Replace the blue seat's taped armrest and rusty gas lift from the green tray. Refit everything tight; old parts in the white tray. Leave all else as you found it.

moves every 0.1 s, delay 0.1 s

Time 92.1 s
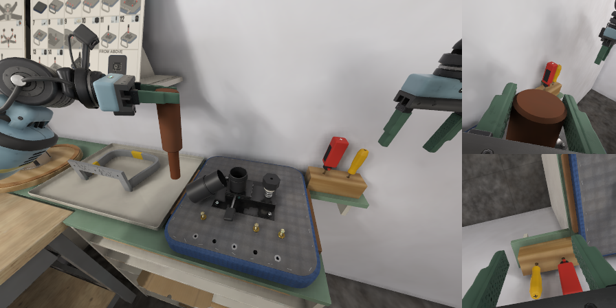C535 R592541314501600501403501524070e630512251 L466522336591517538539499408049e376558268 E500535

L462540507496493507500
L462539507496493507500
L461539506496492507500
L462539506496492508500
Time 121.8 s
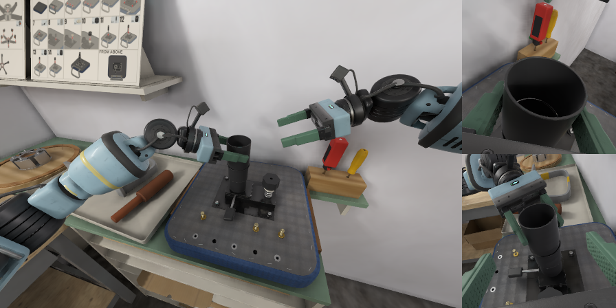C535 R531543334410542513515500599100e627524264 L510559340591537520522500402067e401566286 E500535

L500504500
hold
hold
L500501500
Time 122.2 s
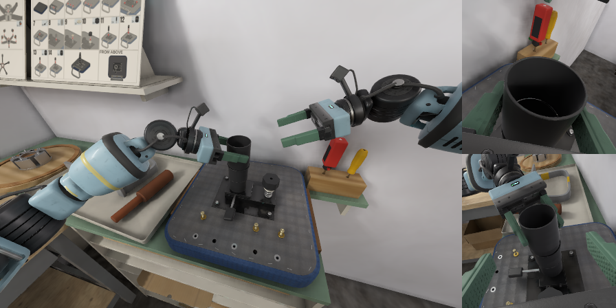C535 R531543334410542513515500599100e627524264 L510559340591536520522500402067e401567286 E500535

L500500500
hold
L501500500
L501501500
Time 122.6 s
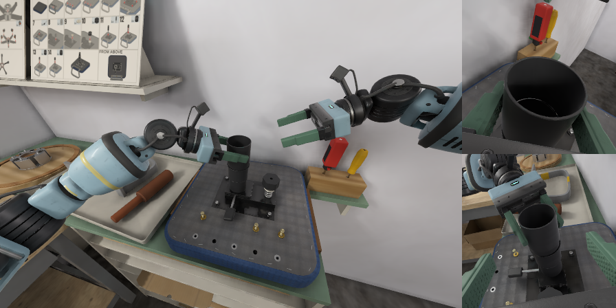C535 R531543334410542513515500599100e627524264 L510559340591537520522500402067e401566286 E500535

L500502500
L500503500
L500504501
hold
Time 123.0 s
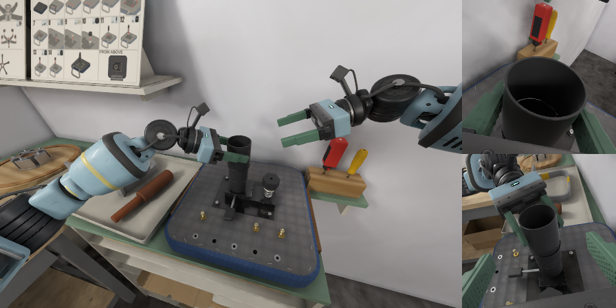C535 R531543334410542513515500599100e627524264 L510559340591536520522500402067e401567286 E500535

hold
L500500500500500502500
L500496500499500504500
L502496501499500507500
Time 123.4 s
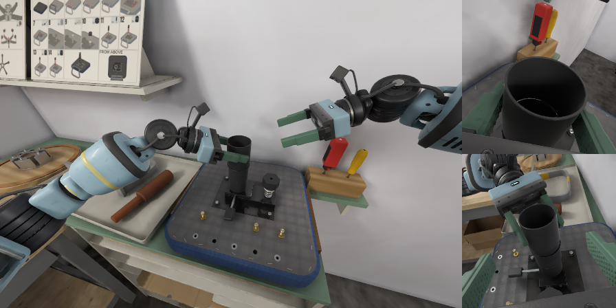C535 R531543334410542513515500599100e627524264 L510559339590539520522500402067e402565286 E500535

L504498501498500508500
R500500500 L503501501498500506500
L501502500
L499502500
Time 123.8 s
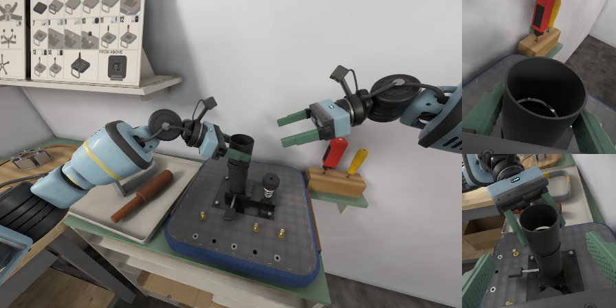C535 R531543334410542513515500599100e626524264 L511559340586546519522500402067e404561288 E500535

L499503500
hold
L499501500
L499501500
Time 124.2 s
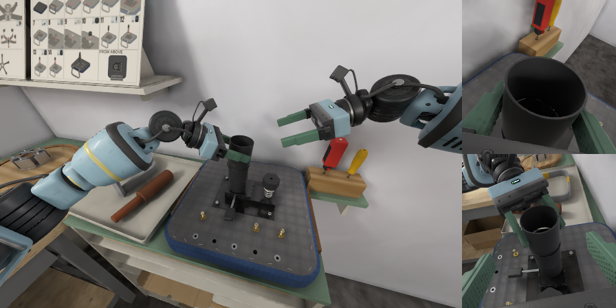C535 R531543334410542513515500599100e627524264 L511560340587546519522500402067e403562288 E500535

L499501499
L499501499
L499501500501500499500
L499501500
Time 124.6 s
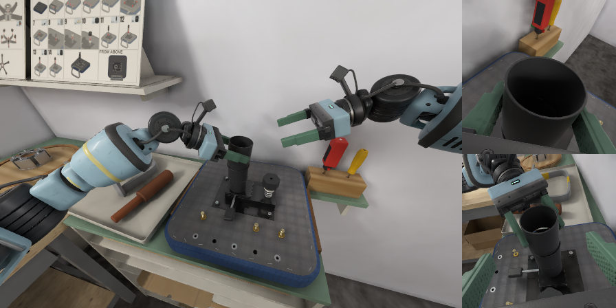C535 R531543334410542513515500599100e627524264 L510560340587546519522500402067e403562288 E500535

L499501500500500499500
L500501500500500498500
L500501500501500496500
L499501500501500496500
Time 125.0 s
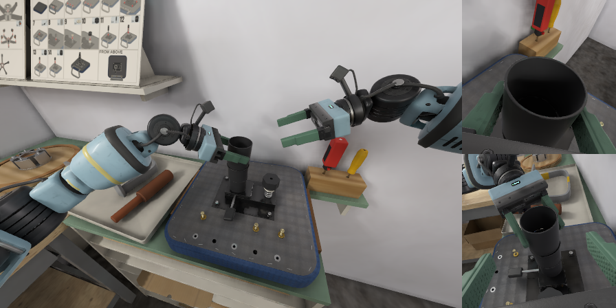C535 R531543334410542513515500599100e627524264 L510561340588543520522500402067e402564287 E500535

L499501500501500496500
hold
hold
hold
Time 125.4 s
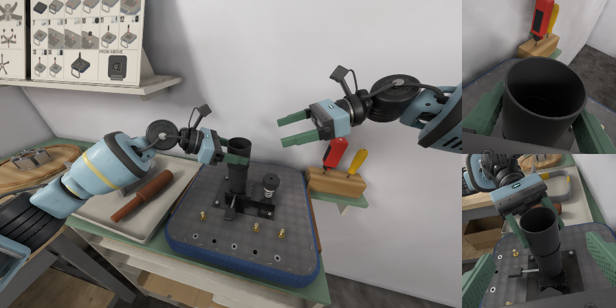C535 R531543334410542513515500599100e627524264 L510561340590539520522500402067e402566286 E500535

hold
L500502500500500499500
L500504500
L499506500500500499500
L499505500500500499500
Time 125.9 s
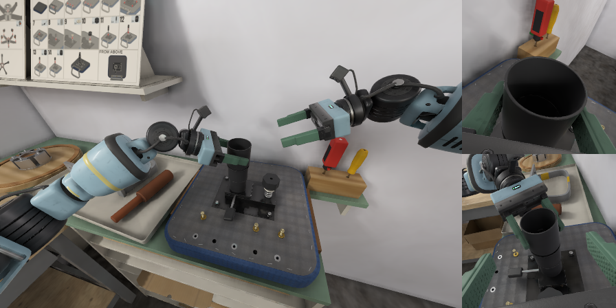C535 R531543334410542513515500599100e627524264 L510562340590538520522500402067e401567286 E500535

L500503499500500499500
hold
hold
hold
R511500495504493494497 L500500500500500500523
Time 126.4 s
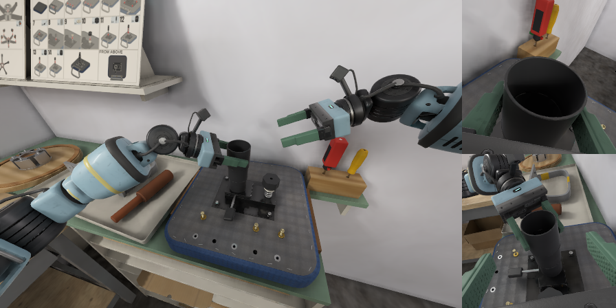C535 R531543334410542513515500599100e627524264 L510563340591537520522500402067e401568285 E500535

R521500490508485489494
R526499489509483487500
R526500489509483486497e497490499 L498500500
R526500488509482485500e496488499 L486495497
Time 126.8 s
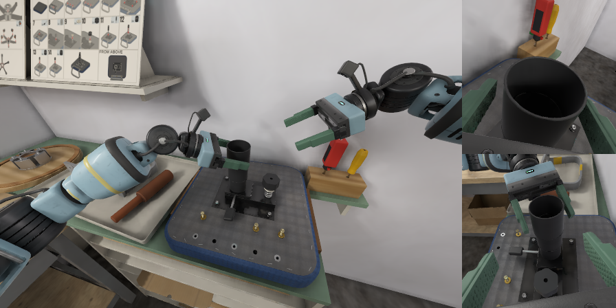C535 R540543330416555501494488599091e626522264 L509563340591537520522500402090e401568285 E500535

R526500488509482485497e496490500 L472489494
R526500489509483486500e497491499 L464487491500502502500
R527500490509483486497 L462489489501506504500
R528500490509482486500 L460495485501513510500
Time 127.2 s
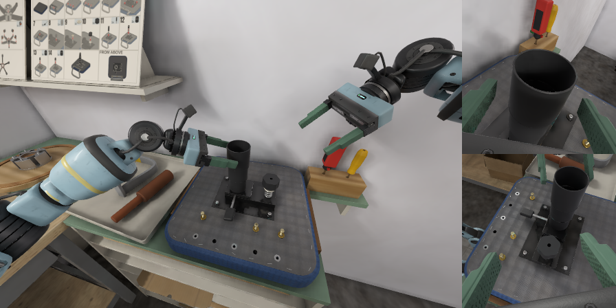C535 R552543325431571490466479592085e625518263 L498559337590539519520501402090e392566280 E500535

R528500490509482486497 L458500481501519515500
R527500490509482486500 L457502480502523518500
R528499491510483486497 L456503479502525519500
R528499491510483485500e500490494 L456503479503525519500
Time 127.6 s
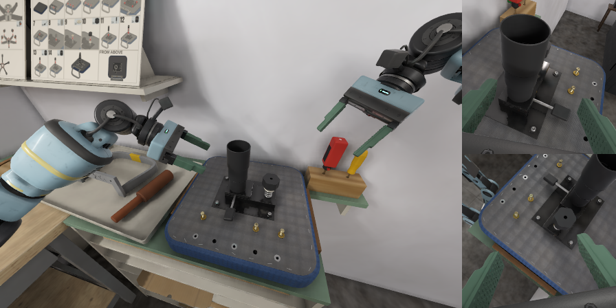C535 R564543321450585485438478575079e625516262 L479559329582558496491505401090e388559279 E500535

R528499491509483485497e501491492 L456504480504525519497
R527499492509483486500e502492492 L457504481506526517500
R528499492509483486497e505496491 L458504483508526516496
R529497492509482486500e506497490 L461504485510526515500e494481497
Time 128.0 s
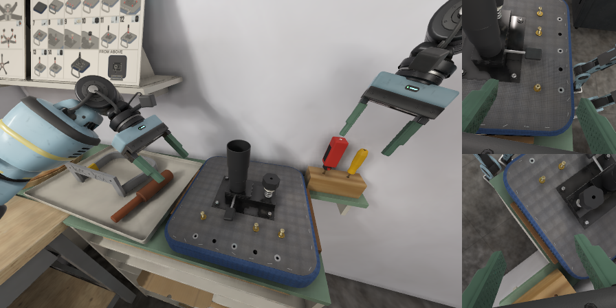C535 R576542318473595488417483554073e626513258 L461560320558577475455506411083e386552279 E500535

R529498493509482486497e507499489 L463505486512526513496e488475492
R528498493509483486500e508500487 L464504487513526511500e484472487
R525497493509485487500e509500487 L465502488514526510495e483471484
R516499496506490492500 L467503489514526510500e483473481
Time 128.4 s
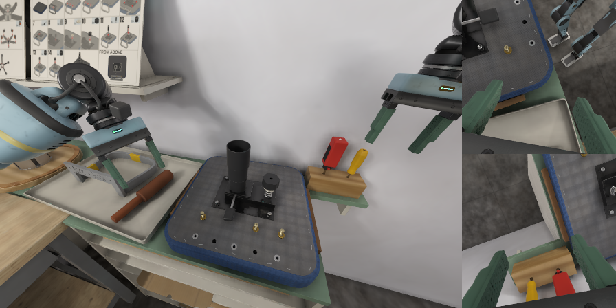C535 R589541314495600497404496529070e630513253 L445562314533591474424509436074e380541274 E500535

R506499499502496497500 L467503489514526509495e483476479
L467504490514526509500e483488479
L467502491514526509495e483494478
L468503491514526509500e483499477
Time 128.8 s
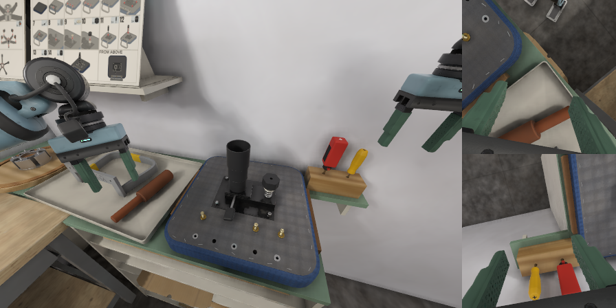C535 R591541314500600500403500523070e630513252 L431563309511598486404507472064e372535264 E500535

L471501491513524508500e483501476
L482501494508515505500e490505486
Le497503496
R500500501
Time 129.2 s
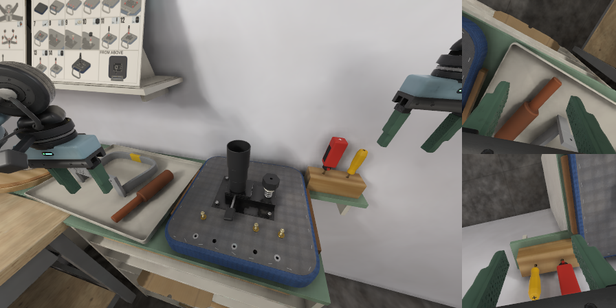C535 R591541314500600500403500523070e630513252 L421564307500600500400500501064e368536258 E500535

hold
hold
hold
hold
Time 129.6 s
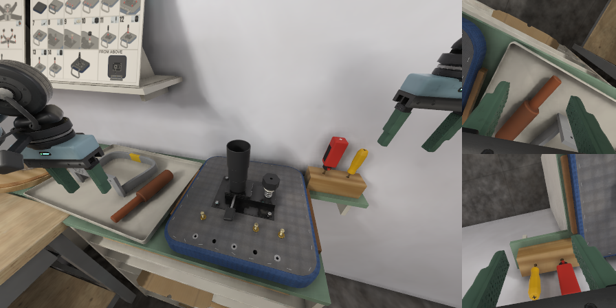C535 R591541314500600500403500523070e630513252 L421564307500600500400500500064e368536258 E500535

hold
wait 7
B496502506
B490507516
B483511527
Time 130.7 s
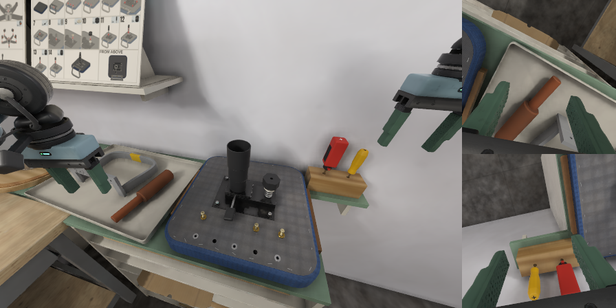C535 R591541314500600500403500523070e628513252 L421564306500600500400500500064e366535255 E500535

B477515537
B471519547
B465522556
B459525564
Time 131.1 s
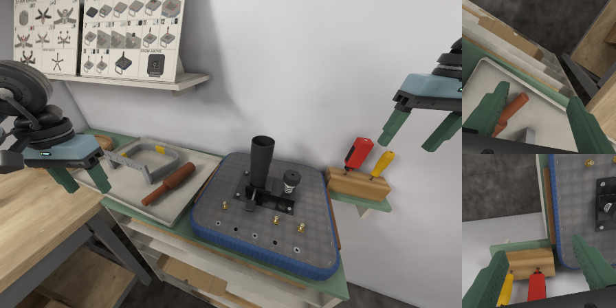C535 R591541314500600500403500523070e627513253 L421564307500600500400500500064e365536252 E500535

B455526570
B453528575
B451529578
B450529579
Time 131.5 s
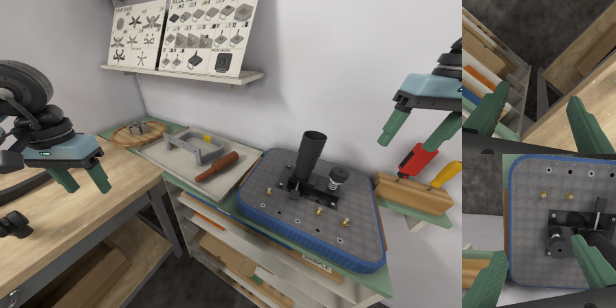C535 R591541314500600500403500523070e627513253 L421564307500600500400500500064e364536251 E500535

B450529579
B451529577
B454527573
B457525568
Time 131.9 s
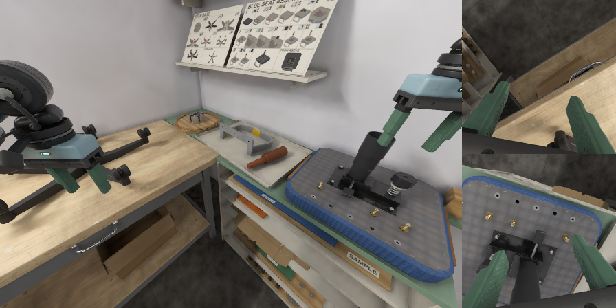C535 R591540314500600500403500523070e627513253 L421564307500600500400500500064e365536252 E500535

B461523562
B467521554
B473518545
B479514534
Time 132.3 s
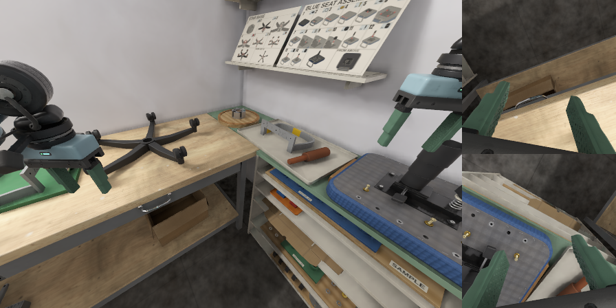C535 R591540314500600500403500523070e629513253 L421564307500600500400500500064e366536255 E500535

B485509524
B492505513
B500502506
B508502508
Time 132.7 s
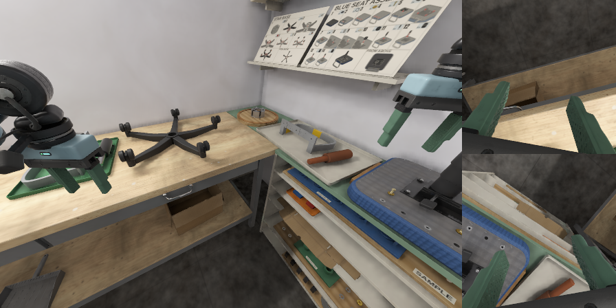C535 R591540314500600500403500523070e630513253 L421564307500600500400500500064e368536259 E500535

B517505517
B525509527
B533513536
B540515545
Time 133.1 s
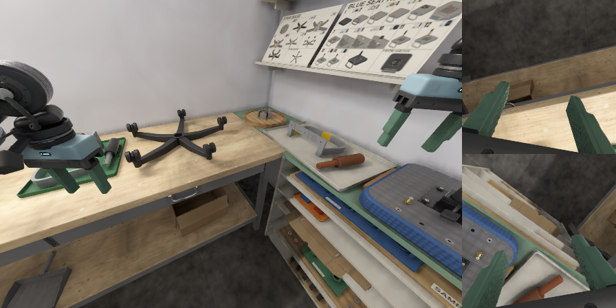C535 R591541314500600500403500523070e628513257 L421564307500600500400500500064e365536258 E500535

B547517552
B552520558
B557522563
B560524567
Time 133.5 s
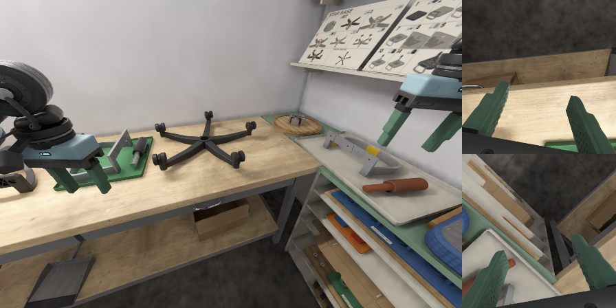C535 R591541314500600500403500523070e627513259 L421564307500600500400500500064e364536258 E500535

B563525571
B565526573
B565526573
B565525572
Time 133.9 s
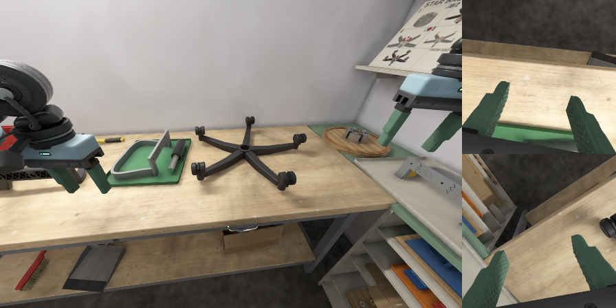C535 R591541314500600500403500523070e627513259 L421564307500600500400500500064e364536258 E500535

B563524569
B560523566
B556522563
L499500499 B550520557
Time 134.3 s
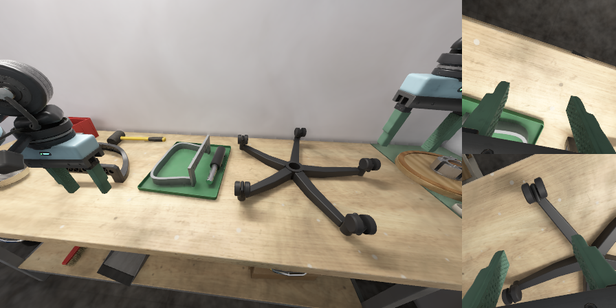C535 R591541314500600500403500523070e627513258 L421564307500600500400500500064e365536257 E500535

B545517550
B538514543
B531511534
B523508525
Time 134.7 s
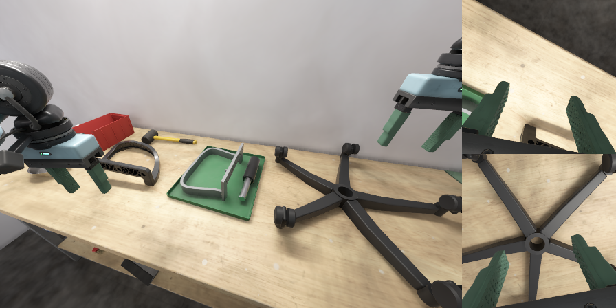C535 R591541314500600500403500523070e629513254 L421564307500600500400500500064e367536257 E500535

B515505516
B507502508
hold
hold
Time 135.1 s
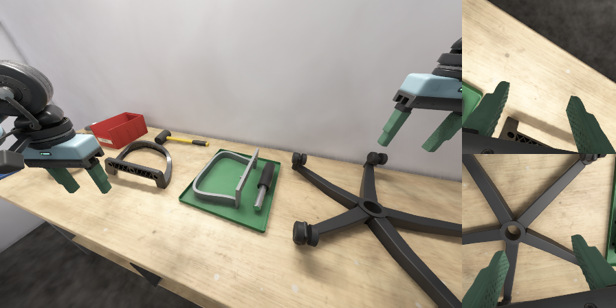C535 R591541314500600500403500523070e630513252 L421564307500600500400500500064e368536257 E500535

hold
hold
hold
hold
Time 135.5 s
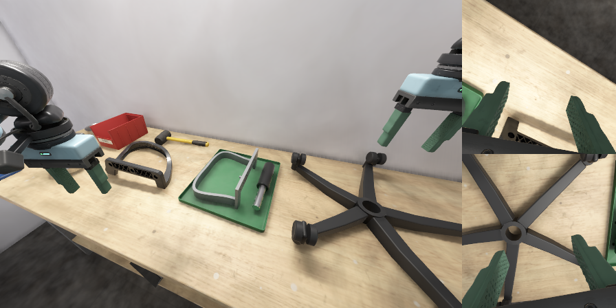C535 R591541314500600500403500523070e630513252 L421564307500600500400500500064e368536258 E500535

hold
R485500508500519500495 L501498501500481500500
R470500517499537500490 L501497503500462500500
R464500521499544501500e475483522 L501497505500454500500
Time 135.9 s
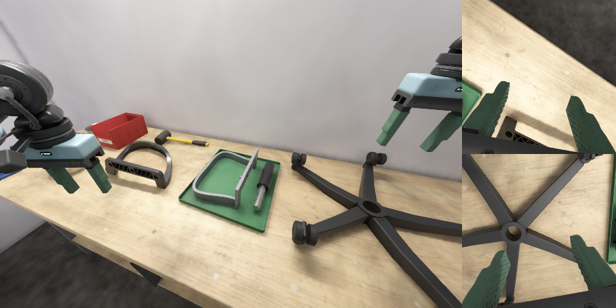C535 R587541316500600500409500541060e626510257 L421563307500600500402500481064e368535259 E500535

R464500521500545501495e474482519 L501497504500454500500
R465500520500545501500e473484519 L502496503500454501500
R466502520500545501496e471485519 L502495503501454501500
R466506520499545501500 L502497504501455500500
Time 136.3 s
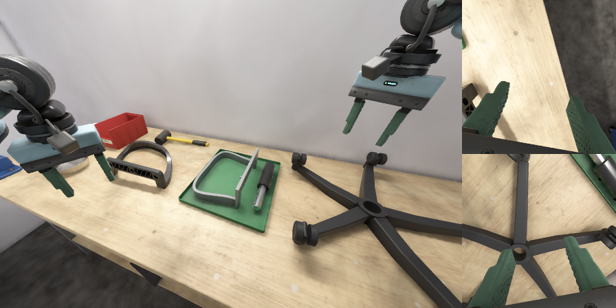C535 R572541325500600500454500589051e614503265 L422562309500600500436500423064e369533260 E500535

R465508521500545501497 L502498504500454500500e502494502
R464511521500545500500 L502497504500454500500e502493501
R465514520500545500500 L502497504501454501500e502495502
R465518520500545501500 L501498503501454501500e502496501
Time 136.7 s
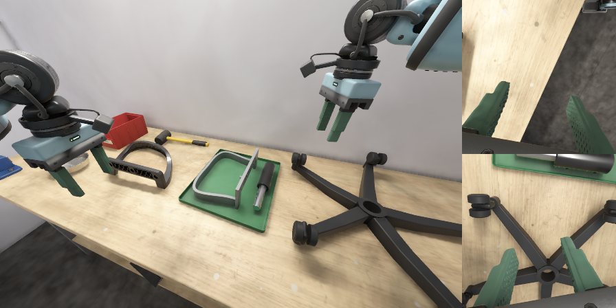C535 R557545334501600500519500598048e600500273 L423561310500600500500500400064e370531260 E500535

R466522520500545501497 L501499503500454500500
R466528520500544501500 L502498504500454500500
R466532520500544501500 L502498504500455500500
R466535520499544501500 L502499504501454500500e501494499
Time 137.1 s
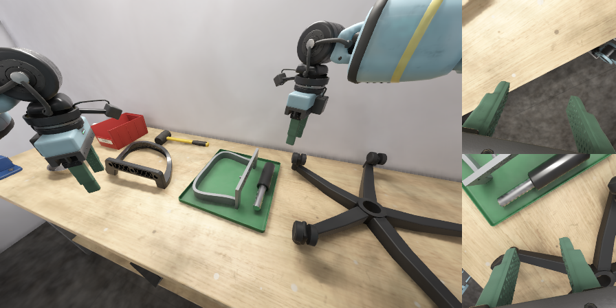C535 R542556343500600500576500565045e586502281 L423560312500600500563500423064e371530261 E500535

R467536519499543500500 L502499504501454501500
R467538519500542500500e465522519 L502499503500454501500
R467538519500542500500 L502500503500454500500
R468538519500542501500 L501500504500454500500
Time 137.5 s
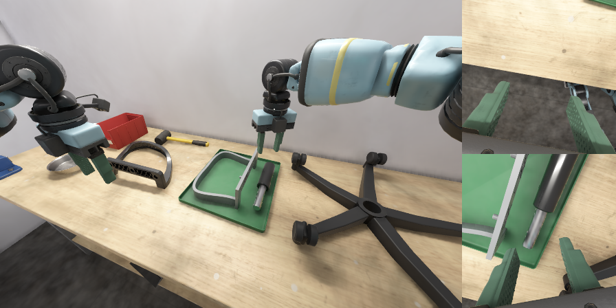C535 R527571351500600500600500507045e570511289 L424559313500600500598500480064e372527262 E500535

R470534518500539500500e465531512 L501500504500457500500
R481521511501525500500e480522508 L501500502500474500500
R493508504 L501500500501491500500
hold
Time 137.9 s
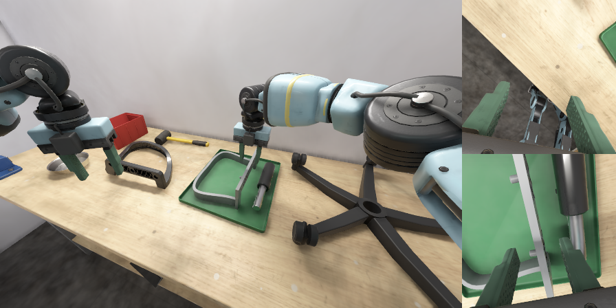C535 R517583356500600500592500462045e560520293 L425560314500600499596500529064e373527262 E500535

L500499500500500500500
hold
hold
R499512497 L500500500
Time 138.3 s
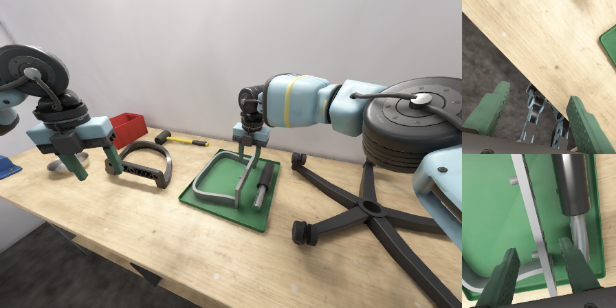C535 R517583357500600501593500462045e560520293 L424559315500600500596500529064e373527262 E500535

R497524493499499500500
R498530494
R500529498
R500528500
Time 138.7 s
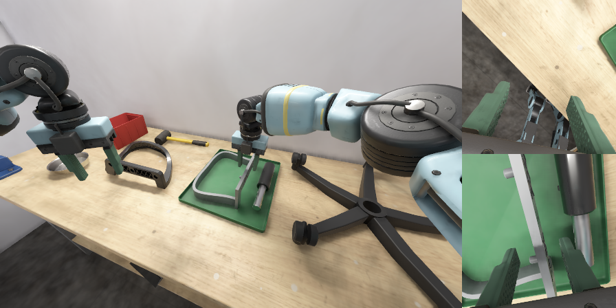C535 R516593355500600500593500463045e561524294 L424559315500600500596500529064e373527262 E500535

R500526500
R500516500
hold
hold
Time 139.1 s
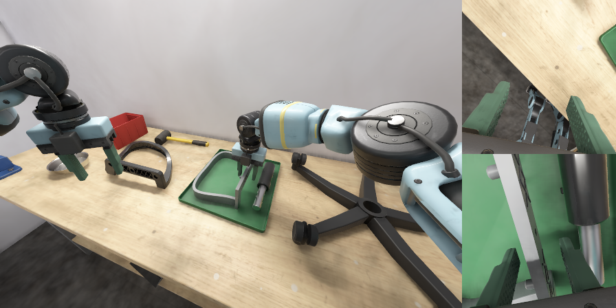C535 R516602355500600500593500463045e561528295 L424559315500600500596500529064e372527262 E500535

R500499500500500500460
R500500500500500500460
R500500500500500500463
hold
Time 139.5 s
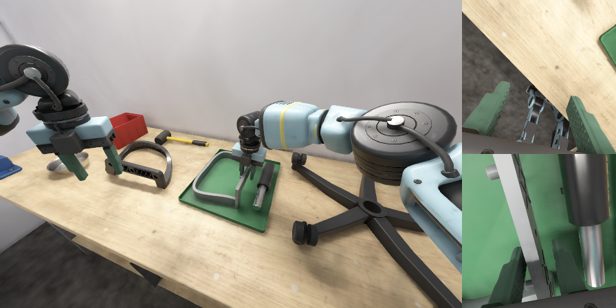C535 R516601355500600500593500463015e561528295 L424559315500600500596500529064e373527262 E500535

hold
hold
hold
hold
